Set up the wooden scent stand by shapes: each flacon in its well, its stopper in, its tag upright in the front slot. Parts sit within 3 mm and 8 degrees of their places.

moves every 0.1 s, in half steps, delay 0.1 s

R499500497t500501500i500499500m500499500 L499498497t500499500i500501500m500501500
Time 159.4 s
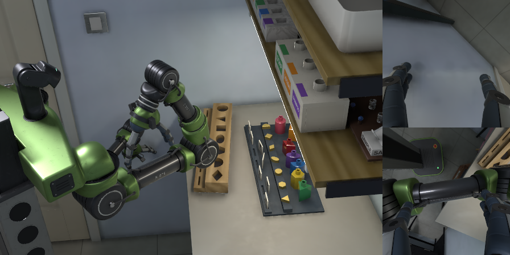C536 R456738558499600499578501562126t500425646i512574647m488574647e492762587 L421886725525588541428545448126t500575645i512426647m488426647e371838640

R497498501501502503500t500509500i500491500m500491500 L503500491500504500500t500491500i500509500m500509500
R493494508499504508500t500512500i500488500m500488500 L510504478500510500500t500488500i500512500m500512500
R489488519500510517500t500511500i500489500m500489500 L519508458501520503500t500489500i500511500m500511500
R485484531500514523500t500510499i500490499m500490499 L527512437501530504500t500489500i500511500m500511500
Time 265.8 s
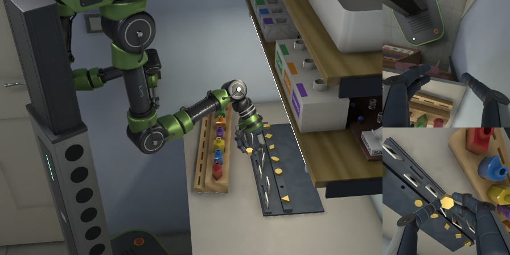C536 R535794626498600499415499553018t500483645i512519647m488517646e451745588 L445791707500600501480499598059t500539645i512462646m488462646e364742674

R417468570501456503500
R415468571501456503500
R417470570502460501500
R422476563501466503500
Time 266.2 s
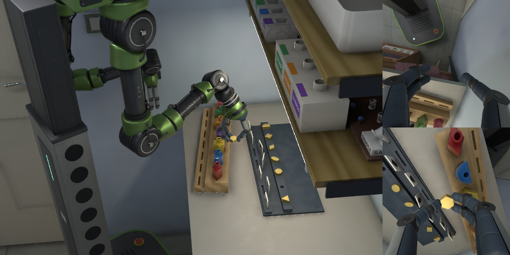C536 R522789638498600499404498530018t500483645i512519647m488517646e446745584 L445791707500600501480499598059t500539645i512462646m488462646e364742674

R434488553501474503500
R450502539501482503500
R468514525502490501500
R483518511
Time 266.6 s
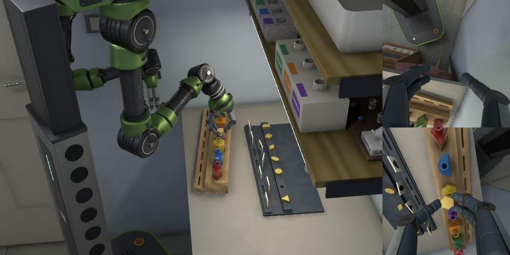C536 R511787646497600499401497515018t500483645i512519647m488517646e445745582 L445791707500600501480499598059t500539645i512462646m488462646e364742674

R495514502502498501500
R498508499
hold
hold
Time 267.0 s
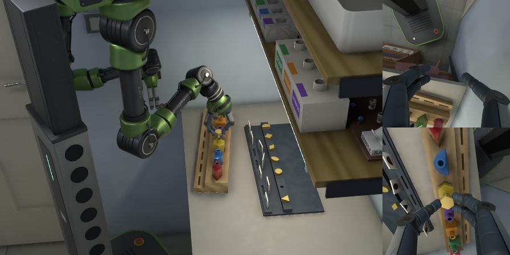C536 R510789647497600499401497513018t500483645i512519647m488517646e445745581 L445791707500600501480499598059t500539645i512462646m488462646e364742674

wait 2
R499502497
R499506497499498497500
R499510497
R499512497
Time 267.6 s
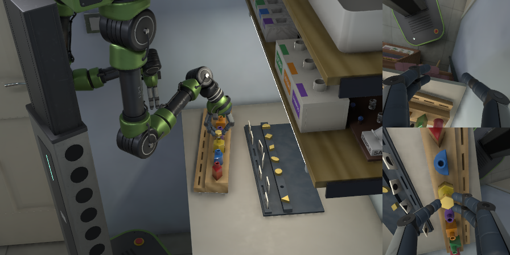C536 R510790647497600499401497513018t500483645i512519647m488517646e445745581 L445791707500600501480499598059t500539645i512462646m488462646e364742674

R500512500i500487495m500492498
R500512500
R498514499
R499514497
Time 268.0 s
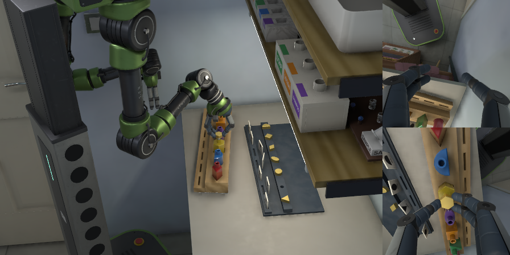C536 R510792647498600499401498513018t500483645i512519647m488517646e445745581 L445791707500600501480499598059t500539645i512462646m488462646e364742674

R499516497
R501516498
R498516499
R498516499
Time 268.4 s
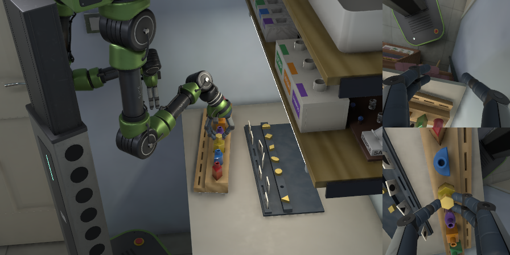C536 R510794647498600499401498513017t500483645i512519647m488517646e444745580 L445791707500600501480499598059t500539645i512462646m488462646e364742674

hold
R499510497
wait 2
R499504497t500506498i500493498m500496499
R499500497t500499500i500499500m500499500
R499498497t500498500i500501500m500501500
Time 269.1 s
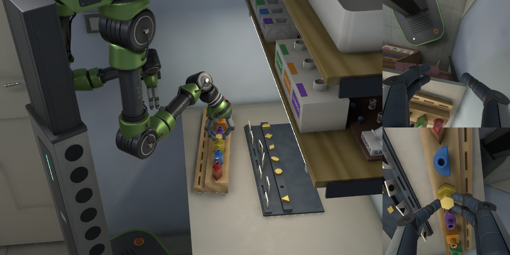C536 R510795647498600499401498513018t500483645i512519646m488516646e444745580 L445791707500600501480499598059t500539645i512462646m488462646e364742674

Rt500497500i500503500m500503500
Rt500497500i500504500m500504500
R498496499t500494500i500506500m500507500
R498482499i500504500m500507500
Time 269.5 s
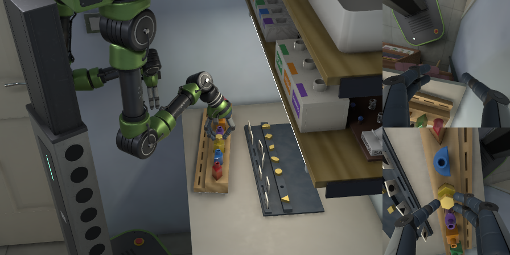C536 R510795647498600499401498513025t500479645i512523646m488520646e444745580 L445791707500600501480499598059t500539645i512462646m488462646e364742674

R501468498i500501500m500505500
R515464488m500502500
R535470479501498498500
R564486464
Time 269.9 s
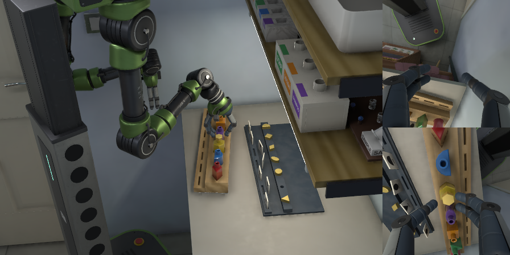C536 R512791646498600499401498512033t500475645i512525646m488525646e445745581 L445791707500600501480499598059t500539645i512462646m488462646e364742674

R587500453501496498500
R604516442501494498500
R611524438501494498500
R615530435501494498500
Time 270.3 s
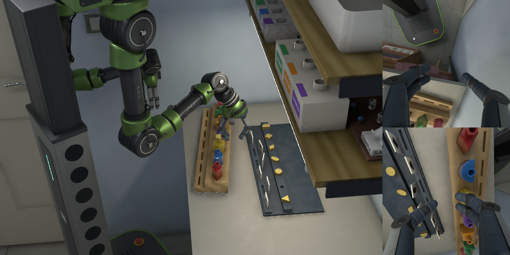C536 R526791639498600499401498510033t500475645i512525646m488525646e446745583 L445791707500600501480499598059t500539645i512462646m488462646e364742674

R615532435499494496500
R615534435499492496500
R611536438
R604542442501494496500
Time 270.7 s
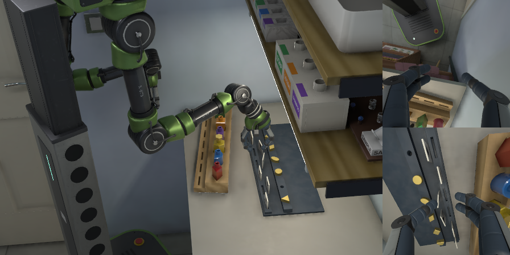C536 R546797628499600500400499506033t500475645i512525646m488525646e452745588 L445791707500600501480499598059t500539645i512462646m488462646e364742674

R593548448
R570552459501496498500
R548554473499496497500
R524546485
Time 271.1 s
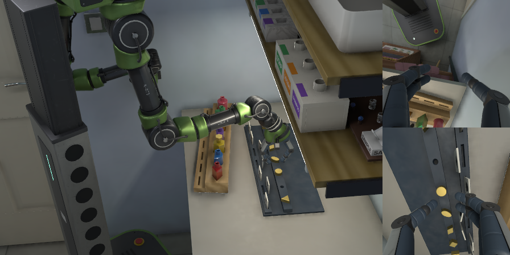C536 R561805620499600500400499503033t500475645i512525646m488525646e462744591 L445791707500600501480499598059t500539645i512462646m488462646e364742674

R511536493
hold
R498508499
hold
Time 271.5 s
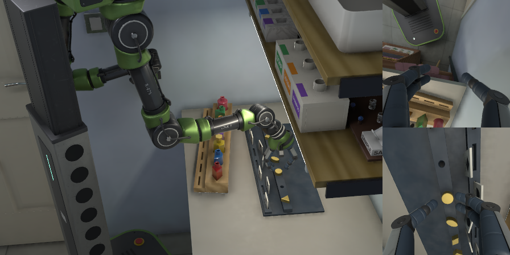C536 R563811619500600500400500502033t500475645i512525646m488525646e465744592 L445791707500600501480499598059t500539645i512462646m488462646e364742674

hold
hold
hold
R497510501502500501500
R497520501
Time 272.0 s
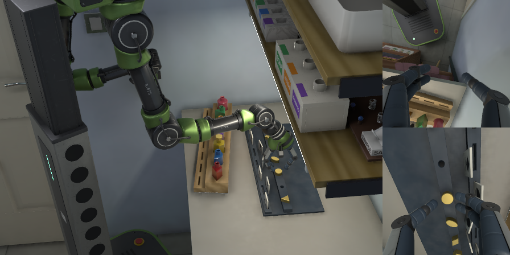C536 R563811619500600500400500502033t500475645i512525646m488525646e465744592 L445791707500600501480499598059t500539645i512462646m488462646e364742674

R497528501
R499524502
R500516500
hold
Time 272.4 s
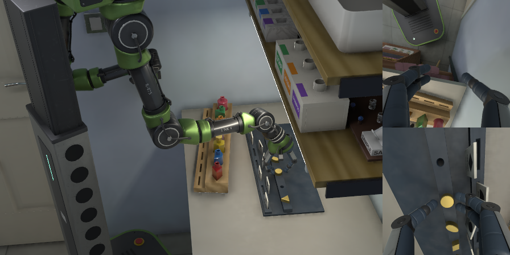C536 R563816619500600501400500503033t500475645i512525646m488525646e465744592 L445791707500600501480499598059t500539645i512462646m488462646e364742674

hold
hold
Rt500504500i500496500m500496500
Ri500495500m500495500
Rt500504500
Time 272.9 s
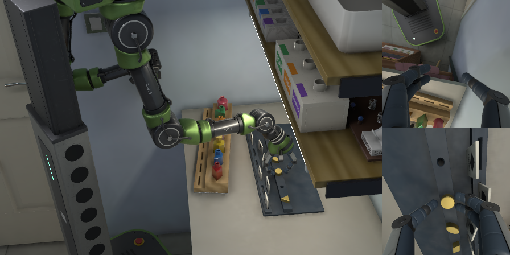C536 R563816619500600501400500502030t500476645i512523646m488523646e466743592 L445791707500600501480499598059t500539645i512462646m488462646e364742674

Rt500504500i500495500m500495500
Rt500504500i500495500m500495500
Rt500504500i500495500m500495500
Rt500500501i500499500m500499500
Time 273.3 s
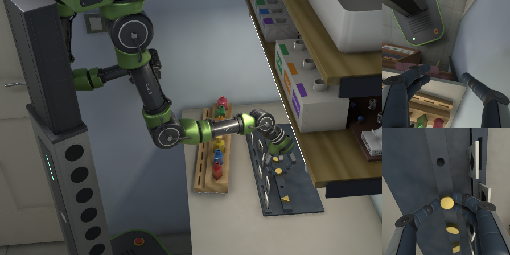C536 R563816619500600501400500502021t500480646i512518647m488518647e466744592 L445791707500600501480499598059t500539645i512462646m488462646e364742674

Rt500505498i500496498m500497498
Rt500510496i500493497m500493497
Rt500513494i500490496m500491496
Rt500512495m500491497
Ri500490497
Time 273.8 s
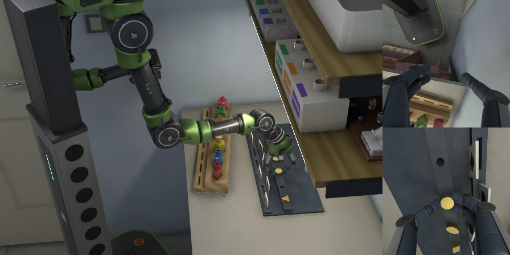C536 R563816619500600500400500502018t500482645i512518646m488518646e466744592 L445791707500600501480499598059t500539645i512462646m488462646e364742674

Rm500490497
hold
hold
R498482499
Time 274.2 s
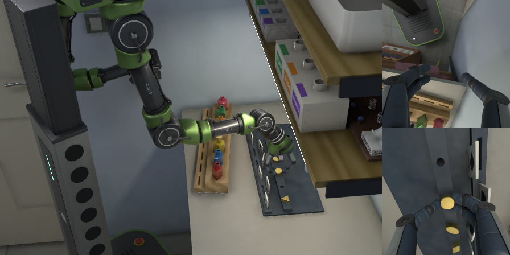C536 R563816619500600501400500502018t500483644i512518646m488517646e466744592 L445791707500600501480499598059t500539645i512462646m488462646e364742674

R497466503
R491448514
R483440530
R470442559
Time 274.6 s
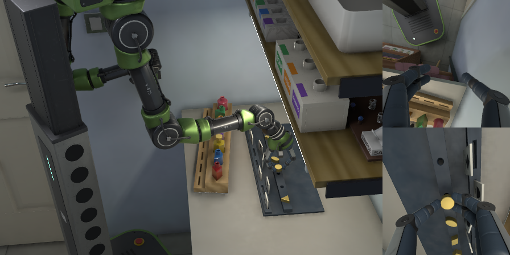C536 R562811620500600501400500502018t500483644i512518646m488517646e465744592 L445791707500600501480499598059t500539645i512462646m488462646e364742674

R458450587499500502500
R446460608
R443466618501500503500
R442468621
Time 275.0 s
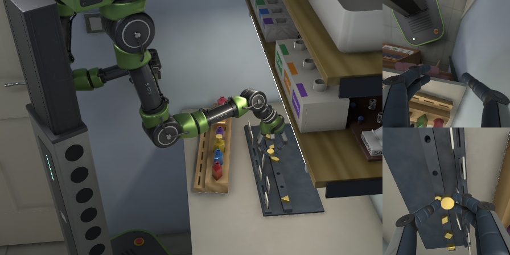C536 R556803635499600500400499502018t500483644i512518646m488517646e463744593 L445791707500600501480499598059t500539645i512462646m488462646e364742674

R441470623501498503500
R439472623
R439472623501498503500
R441472623
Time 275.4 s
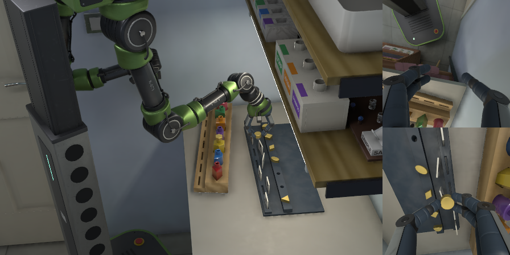C536 R546798655499600500400499502018t500483644i512518646m488517646e464743599 L445791707500600501480499598059t500539645i512462646m488462646e364742674

R441472623
R441472623501498503500
R440472621
R440472621
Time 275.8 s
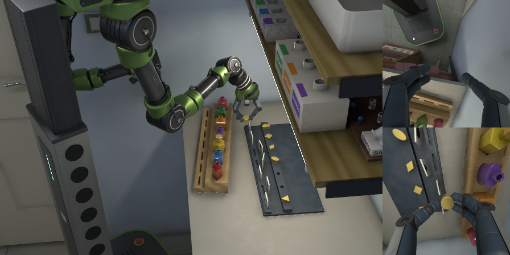C536 R536793676498600500400498501018t500483644i512518646m488517646e466741608 L445791707500600501480499598059t500539645i512462646m488462646e364742674

R440472621
R440472621501498503500
R442472620
R444474614t500510497i500489496
